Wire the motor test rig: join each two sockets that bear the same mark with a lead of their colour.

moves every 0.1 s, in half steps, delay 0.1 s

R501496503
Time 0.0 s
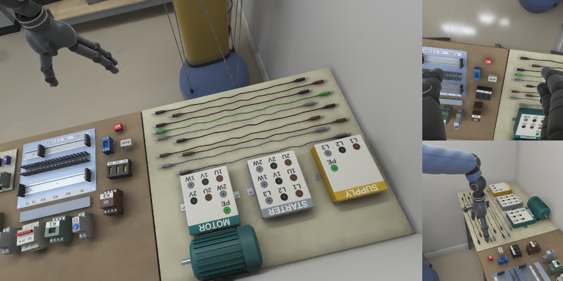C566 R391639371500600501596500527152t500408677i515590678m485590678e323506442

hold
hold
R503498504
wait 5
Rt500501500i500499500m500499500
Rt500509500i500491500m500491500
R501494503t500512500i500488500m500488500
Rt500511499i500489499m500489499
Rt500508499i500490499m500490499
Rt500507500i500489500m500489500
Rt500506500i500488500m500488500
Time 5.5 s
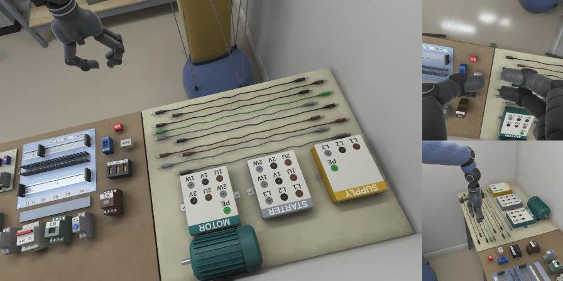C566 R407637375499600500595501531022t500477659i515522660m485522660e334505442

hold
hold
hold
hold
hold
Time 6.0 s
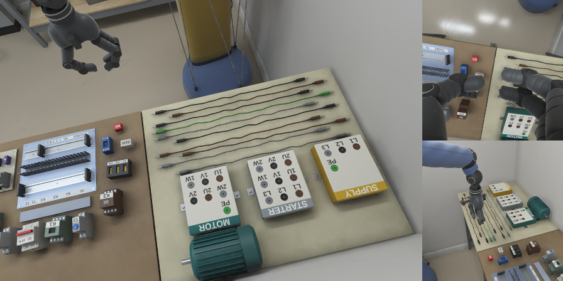C566 R406638374500600501595500531022t500477659i515522660m485522660e334505442

R497500501
hold
hold
hold
R503494504
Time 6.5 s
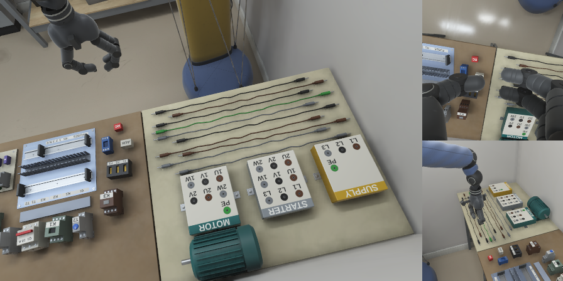C566 R405639374500600501595500531022t500477659i515522660m485522660e334506442

R499494502500502500500
R495496502
R492496502498504499500
R490494501498504499500
R487494499498506499500
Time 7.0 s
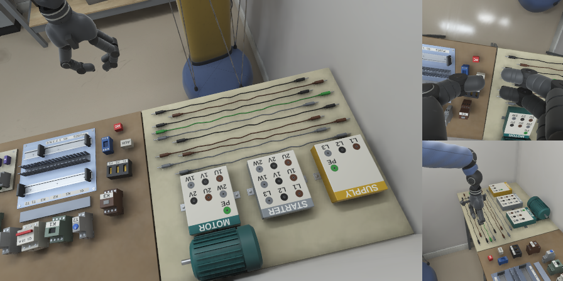C566 R404638374500600500596500529022t500477659i515522660m485522660e333506443

R485494499500506500500e492502507
R484492500500508500500e493500508
R482490499498508499500e489502512
R479492500498510499500
R478494499498510499500
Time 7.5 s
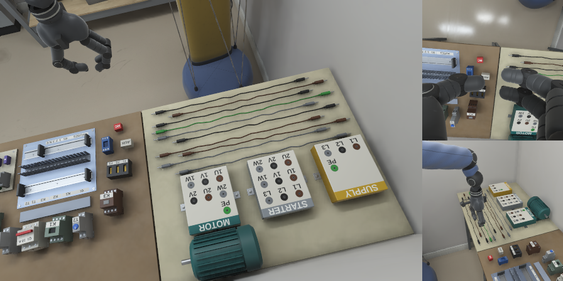C566 R399637373501600500597499523022t500477659i515522660m485522660e330506446

R476492498498510499500
R473492499498512499500e480508516
R470492500498514499500e478508520
R470494500498514499500e479510518
R470494500499514497500e478512520
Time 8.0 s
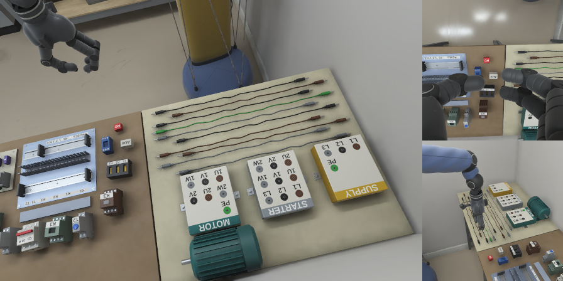C566 R392636372503600498599498512022t500477659i515522660m485522660e325508450

R470494502497514496500e477514521
R467496502497514496500e474518522
R465496501499516497500e475518521
R465496501499518497500e475518521
R465498501499518497500e474520522
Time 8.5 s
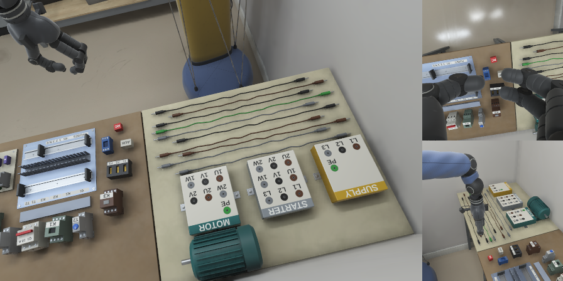C566 R383636372506600497600494498022t500477659i515522660m485522660e318511457

R464500503499518497500e473522524
R466502504500518496500e471528523
R466502504498518495500e470528525
R465504506498518495500e473528524
R467506507500520496500e474530522
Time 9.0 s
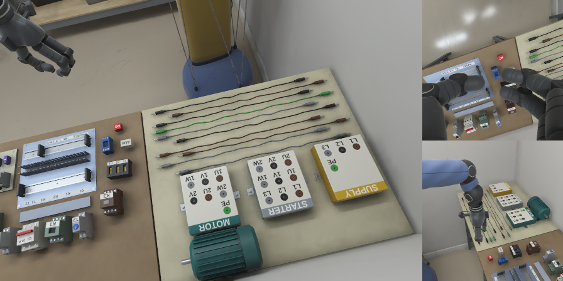C566 R374637372510599494598489482022t500477659i515522660m485522660e311516464

R469508506501520494500e475532521
R470510504501520494500e475534521
R471514507501518494500e475536521
R473516508501520494500e475540521
R476516507502520492500e476540519
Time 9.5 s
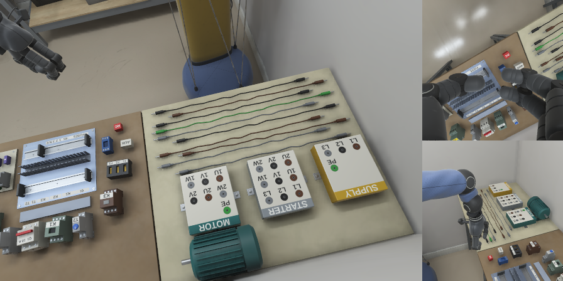C566 R366641373515599494592484465022t500477659i515522660m485522660e304524471

R480518507502520492500e477544517
R483520507502518492500e478546515
R485524506502518492500e478550515
R488524505505518491500e481552510
R492526507505518491500e485550507
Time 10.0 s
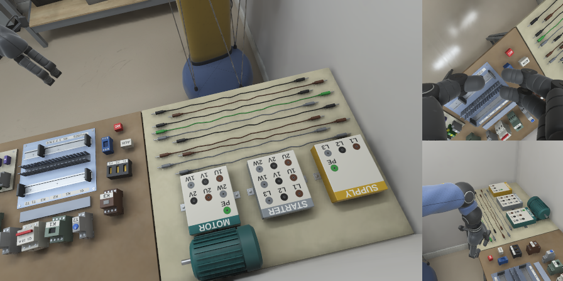C566 R361647374521597493583478449022t500477659i515522660m485522660e298535476

R493528505505520491500e483552511
R497528505505518491500e485554507
R503530504505516491500e486558504
R508532502505516491500e492554498
R511532501506518489500e491560500
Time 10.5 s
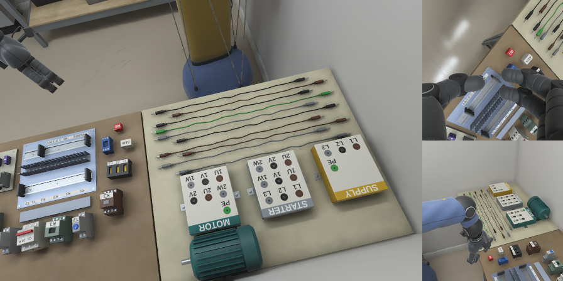C566 R360655374529596493572474435022t500477659i515522660m485522660e294547479

R514532499506516489500e492558498
R519532499506514489500e499558490
R523534499508514490500e501558487
R526534498509514491500e502558483
R530536498508512493500e504560480
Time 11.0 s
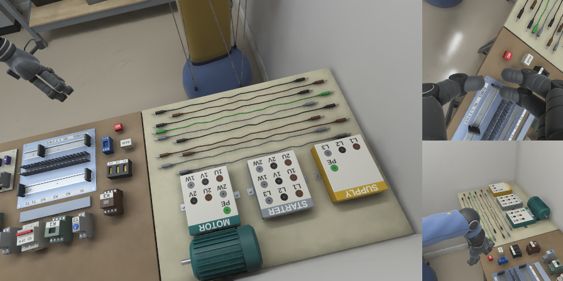C566 R365665373537593495559472424022t500477659i515522660m485522660e293561478

R536538501508510493500e506558481
R540536502508508493500e508558477
R544538503510508494500e510556474
R546536500510508494500e514550471
R553536499510506494500
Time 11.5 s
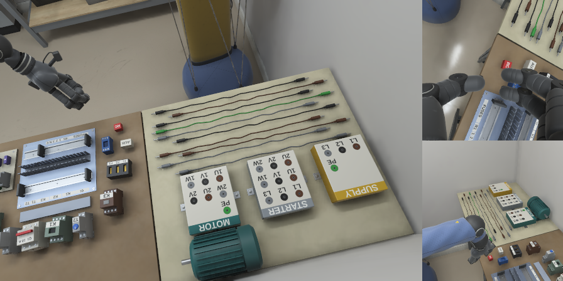C566 R374675373542591499551476418022t500477659i515522660m485522660e294575473

R560536499510504494500
R560534499511504497500e524548461
R556528499510504499500e525538459
R561524497510504499500e528538458
R563522498510502499500e530536453
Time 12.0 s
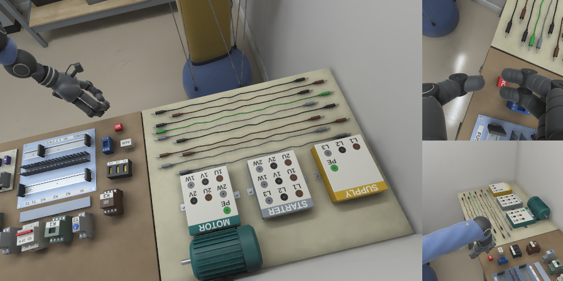C566 R389684372545589506547482414022t500477659i515522660m485522660e299587463

R561518497509502500500e531532456
R561514497507500499500e532528454
R562514495507500499500e534526455
R560512494508500502500e537526454
R560508494507500504500e538520452
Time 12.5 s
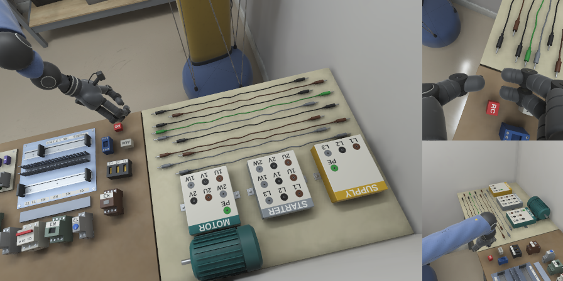C566 R405689370546588513546489412022t500477659i515522660m485522660e307594452

R559506496507500504500e537514454
R557502495505500503500e538510452
R556500494504498505500e540506451
R554498493504498505500e540502451
R552496492504498505500e540496451
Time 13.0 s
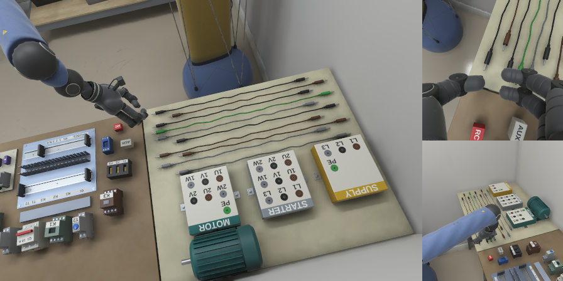C566 R419691368542589518547496412022t500477659i515522660m485522660e317598439

R549496493503498506500e541498454
R549492493502498508500e543496455
R545492493502500508500e543494455
R542492491502500508500e542490457
R535492487501500510500e540486460
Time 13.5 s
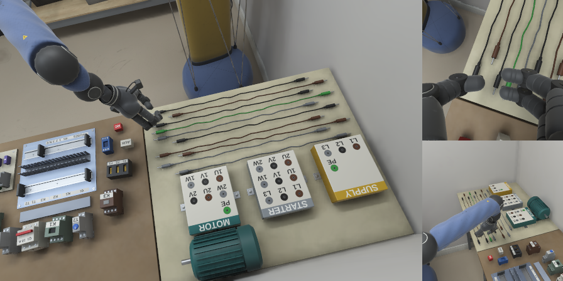C566 R431690365536591522548502412022t500477659i515522660m485522660e327596428

R532490483500502509500e540484460
R527490480499504511500e538482464
R521492478498506512500e536482467
R518492476496506511500e536482467
R514492474496506511500e535482469
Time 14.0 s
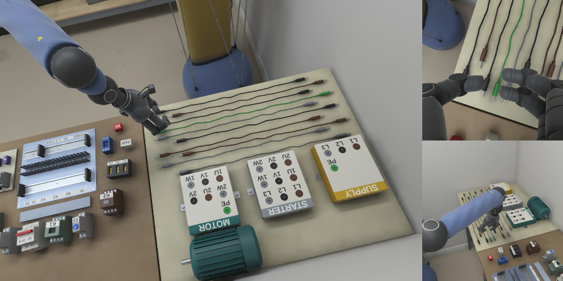C566 R438689359528594521545506411022t500477659i515522660m485522660e337591418

R511492472495508513500e534478471
R509492471495508513500e533476473
R507488470493508512500e532478474
R506488472494508511500e528478479
R506486472494508511500e527474480
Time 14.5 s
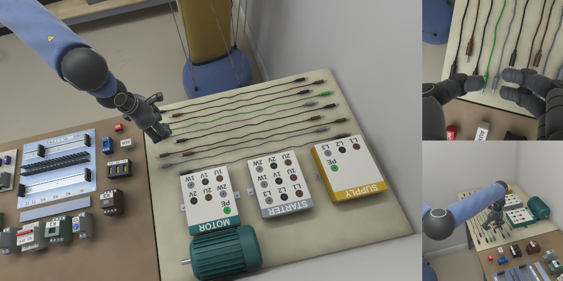C566 R440688351519597515538507408022t500477659i515522660m485522660e345585411

R504488472494508511500e530480478
R503484474494508511500e529482480
R502484476494506511500e527478483
R501486478492506510500e522480485
R502482476492506510500e524480486
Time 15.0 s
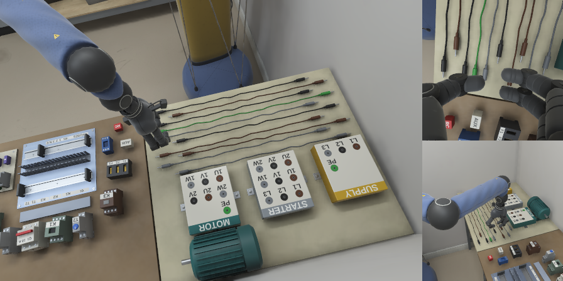C566 R440685343511599510532506405022t500477659i515522660m485522660e352579407

R500486479493506508500e519484486
R502482480494506506500e519480486
R500488484496506507500e520488488
R501480482494504506500e517482489
R499488486494504506500e515488493
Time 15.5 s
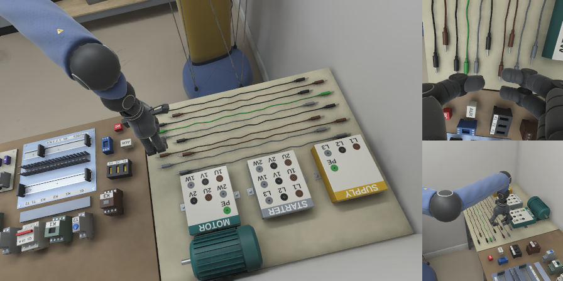C566 R440682337506600505526503403022t500477659i515522660m485522660e356573404

R498488487494504506500e514488492
R499488490497504505500
R500488491498502504500
R501490494496502503500
R500490496496502503500
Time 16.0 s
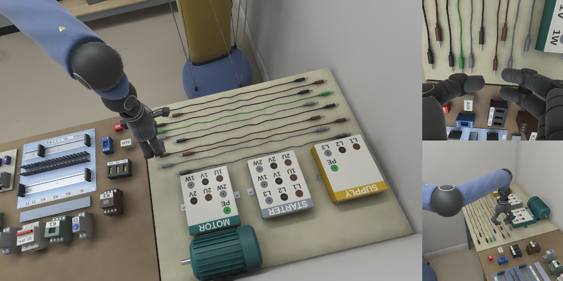C566 R439679333502600502523501403022t500477659i515522660m485522660e359569402

R501492498
R501494498499500502500
hold
hold
hold
R503516504e507498495
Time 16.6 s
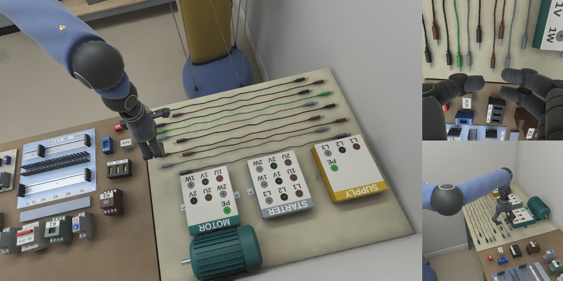C566 R439679332500600500523500403022t500477659i515522660m485522660e360569402

R503538504e513496493
R503560504e519496490
R501572503499502502500e520510488
R501562503e517516489
R500548504
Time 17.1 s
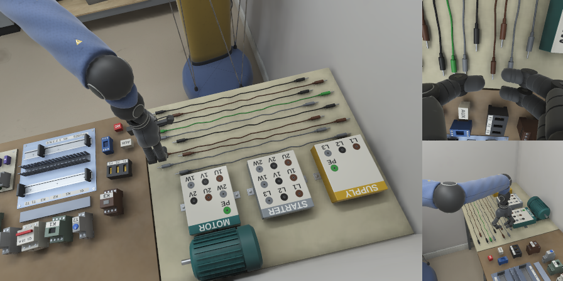C566 R439690332500600500522500402022t500477659i515522660m485522660e363568400

R501520503
hold
hold
hold
R503508504494498499500t500504500i500496500m500496500
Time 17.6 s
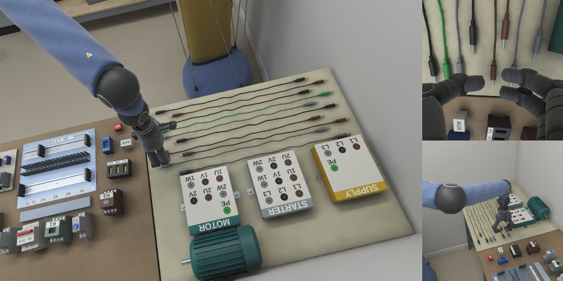C566 R439697332499600500522500402022t500477659i515522660m485522660e364570400

R505522503489498496500t500504498i500497499m500497499
R504534505486498497500t500503500i500497500m500497500
R505536503486498497500t500504498i500497499m500497499
R507536504490498497500t500508496i500493497m500493497
R506530501t500499500i500499500m500499500
